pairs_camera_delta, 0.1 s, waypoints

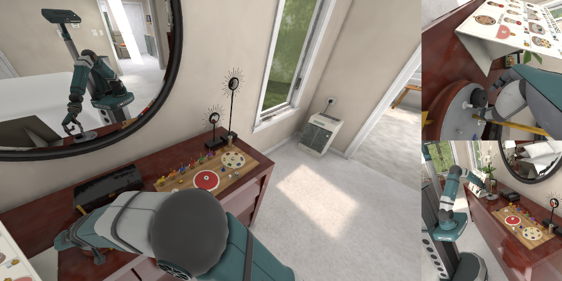R -447 334 549, -18 36 92, -95 19 -26, 27, tips 15 18 124, 15 76 126, 6 43 74. Base. Camera 675, 0 -80 -60

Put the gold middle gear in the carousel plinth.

position x=+38 y=-15 z=-6 rotation rx=-3.0 ry=+2.7 rz=+3.9 grip=+1 thumb thumb_x=+0 thumb_y=+0 thumb_z=+0 index index_x=+0 index_y=+0 index_z=+0 middle middle_x=+0 middle_y=+0 middle_z=+0 | base forward=+0 left=+0 turn_left=+0.0
